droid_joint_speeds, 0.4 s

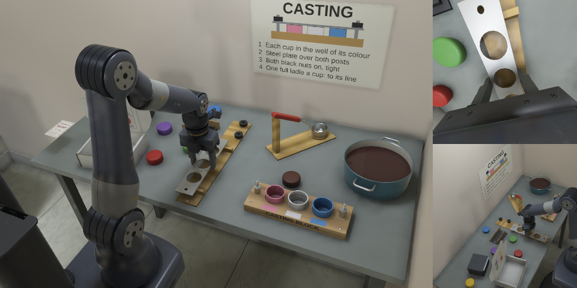R joints 6 23 104 0 53 -7, 425 -39 35, 1 0 -100, 1 -100 0, 57. Torso joints 402. Base. Camera -336 -528 824, 68 39 -62, 42 -90 -10

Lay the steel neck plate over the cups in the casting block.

[0.39, -0.20, -0.16, 0.01, 0.36, -0.98, 0.63, 0.000, 0.000, 0.000, 0.000]
